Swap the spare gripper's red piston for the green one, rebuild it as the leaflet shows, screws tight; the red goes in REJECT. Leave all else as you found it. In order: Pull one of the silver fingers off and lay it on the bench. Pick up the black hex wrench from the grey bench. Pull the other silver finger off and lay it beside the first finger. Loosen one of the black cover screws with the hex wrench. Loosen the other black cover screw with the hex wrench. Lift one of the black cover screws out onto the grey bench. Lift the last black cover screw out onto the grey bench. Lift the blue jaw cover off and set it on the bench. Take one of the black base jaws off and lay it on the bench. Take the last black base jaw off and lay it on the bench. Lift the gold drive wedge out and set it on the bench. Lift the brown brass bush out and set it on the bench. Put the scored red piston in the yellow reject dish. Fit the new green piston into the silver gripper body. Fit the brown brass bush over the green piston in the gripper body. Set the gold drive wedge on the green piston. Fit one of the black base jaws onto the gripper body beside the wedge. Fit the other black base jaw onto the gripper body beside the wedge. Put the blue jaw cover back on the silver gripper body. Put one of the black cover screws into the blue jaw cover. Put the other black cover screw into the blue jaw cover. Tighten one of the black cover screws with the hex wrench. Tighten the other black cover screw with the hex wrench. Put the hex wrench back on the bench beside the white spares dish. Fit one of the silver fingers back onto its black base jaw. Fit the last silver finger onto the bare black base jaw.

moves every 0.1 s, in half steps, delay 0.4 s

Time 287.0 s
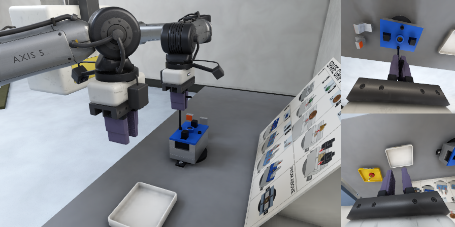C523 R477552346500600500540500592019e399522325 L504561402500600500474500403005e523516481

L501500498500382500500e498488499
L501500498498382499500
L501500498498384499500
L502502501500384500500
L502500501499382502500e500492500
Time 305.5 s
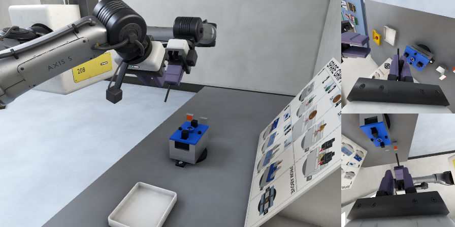C523 R490538391528571565408500540024e407531326 L498545408471571436529570565005e534524516

R515536534
R508524521
R504510509
hold
R500500500
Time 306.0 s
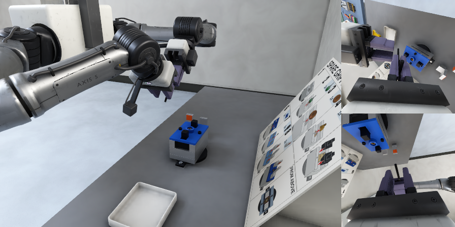C523 R495550403528571565408500540024e416536329 L499545408471571436529570565005e534525516

R500500500500500500476
hold
hold
hold
hold
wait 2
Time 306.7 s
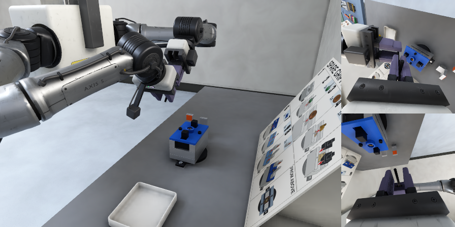C523 R496552404528571565408500540019e417537329 L499545408471571436529570565005e534524516

hold
L503500499500500500519
hold
hold
hold
hold
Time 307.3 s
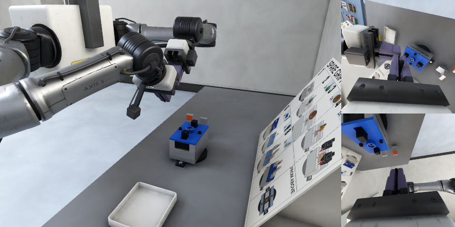C523 R496552404528571565409500540004e417537329 L498545408471571436529570565005e534525516

hold
hold
hold
L505484515
L514468531
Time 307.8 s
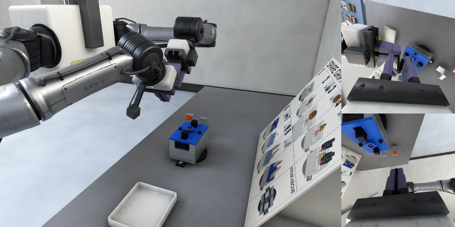C523 R496552404528571565408500540004e417537329 L499545408471571436529570565024e534525516

L528462547505500496500
R499500497 L537474552514500492500
R490500478 L546516544531500486500
R481500454499502502500 L555562532547502479500
R479502434500512512500 L557590525556502475500e496472463
R484506425502524524500 L560596524557502473500e494476450
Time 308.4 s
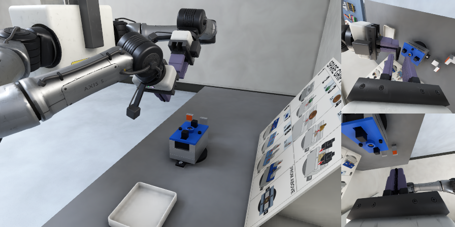C523 R496552404528571565408500540004e417537329 L503540415472573437530568567024e535522521

R496510432503540539500 L561594527557502473500e493484445
R505512440502550548500 L557592525555502474500e492494439
R512512444501556549500 L541586517539502481500
R512512444501560549500 L523578509523502488500
R512514449499564548500 L509558505
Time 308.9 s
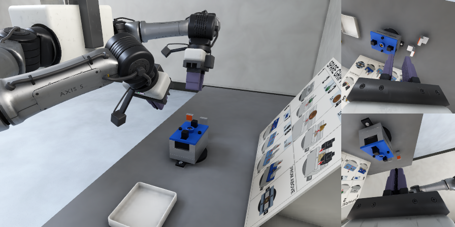C523 R492553390527573562415489551004e408535327 L517557424488596475541527587024e534515517

R512514449499564548500 L501536503
R513512447500566544500 L502516501
R514512445498568543500
R512512444496568539500e513478501
R511514446496570539500
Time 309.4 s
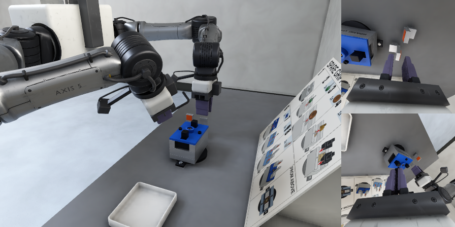C523 R495556374521585549471458586004e409531327 L524577427500600500544500590024e533519508

R511512446495572536500
R513512447494572534500
R514512445491572532500
R514512445490574529500
R511512446491574527500
